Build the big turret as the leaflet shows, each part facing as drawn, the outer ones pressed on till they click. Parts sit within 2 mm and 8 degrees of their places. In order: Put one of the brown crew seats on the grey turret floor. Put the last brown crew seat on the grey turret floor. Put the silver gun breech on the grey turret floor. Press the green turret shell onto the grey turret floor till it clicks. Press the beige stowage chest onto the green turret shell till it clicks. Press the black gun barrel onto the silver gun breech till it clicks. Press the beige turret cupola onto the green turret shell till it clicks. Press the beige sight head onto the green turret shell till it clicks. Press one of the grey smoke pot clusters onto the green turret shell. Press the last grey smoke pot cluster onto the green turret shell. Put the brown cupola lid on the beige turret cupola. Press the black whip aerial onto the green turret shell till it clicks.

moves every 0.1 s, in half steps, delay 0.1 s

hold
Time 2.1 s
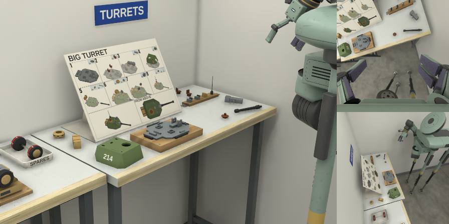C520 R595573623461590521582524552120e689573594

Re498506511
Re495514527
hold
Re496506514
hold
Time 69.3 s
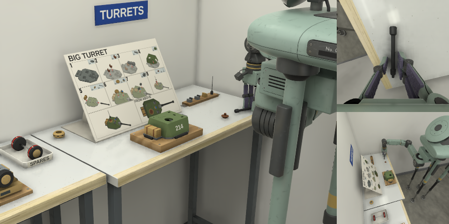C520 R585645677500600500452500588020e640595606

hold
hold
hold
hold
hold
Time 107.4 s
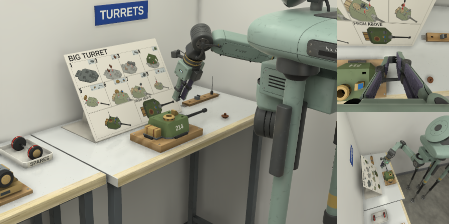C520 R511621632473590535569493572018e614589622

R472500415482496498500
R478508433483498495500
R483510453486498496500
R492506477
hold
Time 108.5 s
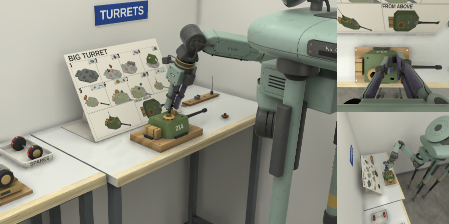C520 R506624617475594523568500573018e606588625

R499502503
R498502501
R497502499
R499502496
R501502497
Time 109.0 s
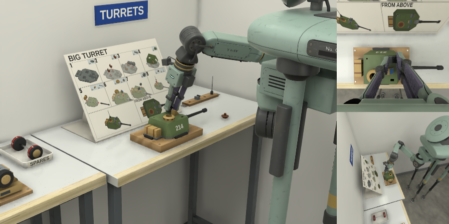C520 R506624617475594523569500573018e606588625

hold
hold
R500502500
R501510502
R499516503
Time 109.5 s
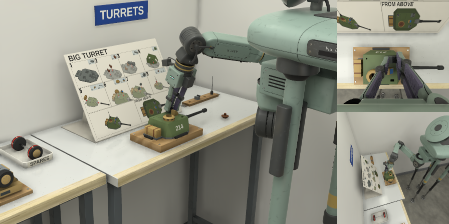C520 R506625617475594524568500573018e606588625

R499524503
R499532503e498520505
R499532503
R498528501
R498512501
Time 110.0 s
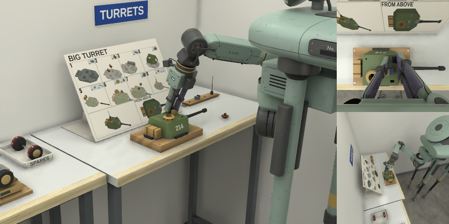C520 R506625617473593525569501573018e607590625

R500496500
R500492500
hold
hold
hold
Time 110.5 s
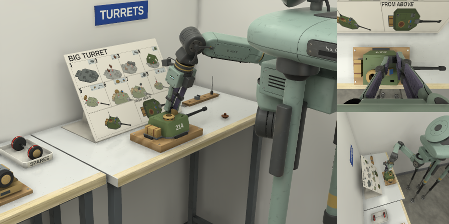C520 R506625617475594524568500573018e606589625

R500500500
R500504500500500500510
R500504500500500500509
hold
hold
hold
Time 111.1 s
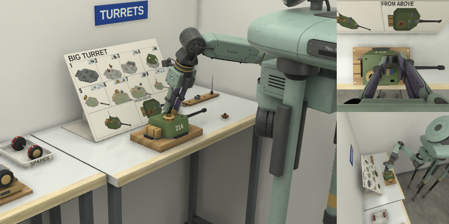C520 R506625617475594524568500573027e606589625

hold
R501478504503500501500
R505460513505500502500
R516466545512502504500
R527486582518502504500
R535504604520502501500
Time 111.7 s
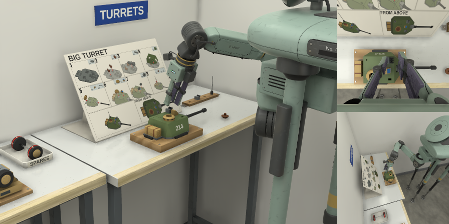C520 R508619623473592530569497572027e611587623

R537512610517502500503
R537518610515504499500
R537518610514504497503
R537516610511502496500
R538514614507502495500
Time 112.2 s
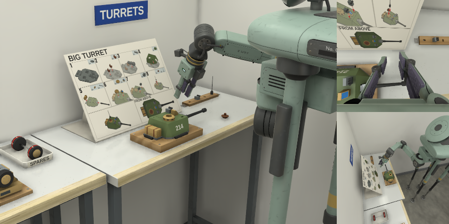C520 R518623651475587542570486570031e621593620

R538514612499502496500
R537514610494500496500
R537514610489498498500
R536518608485498499500e479522514
R535524604482498502500
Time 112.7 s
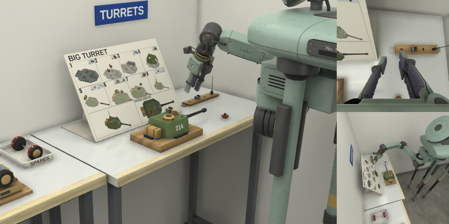C520 R529627683478591536570489571031e620597621

R531526593482498502500
R526524573484498502500
R517518549488498502500
R507512525
hold
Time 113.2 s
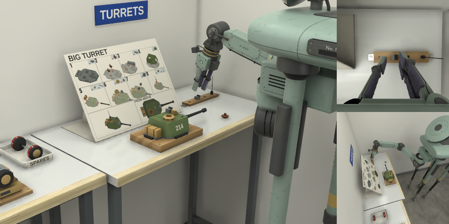C520 R535632699475594523568500573031e613600625

R497500499
hold
R500502500
R498520501
R498538501500498500500
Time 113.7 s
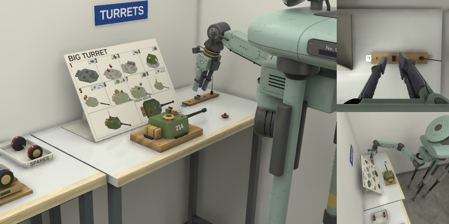C520 R535633699475594524569500573031e613601625

R500542500
R500534500
R500518500
hold
hold
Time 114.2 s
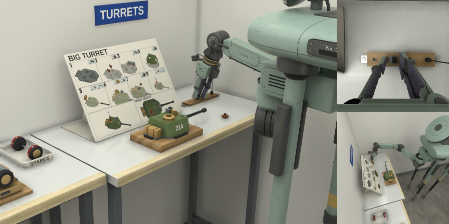C520 R535640699475594524568500573031e614605624

R500500500500500500469
hold
hold
hold
hold
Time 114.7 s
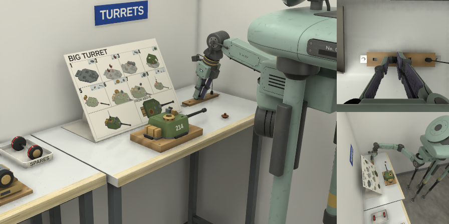C520 R535640699475594524568500573019e614605624

hold
hold
hold
hold
hold
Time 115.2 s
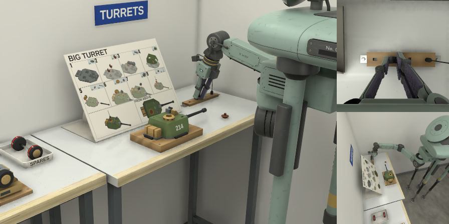C520 R535640699475594524568500573018e614605624

R499478492504502499500
R497456480508502497500
R493444451516502497500
R488450426521502494500
R485462405522502496500
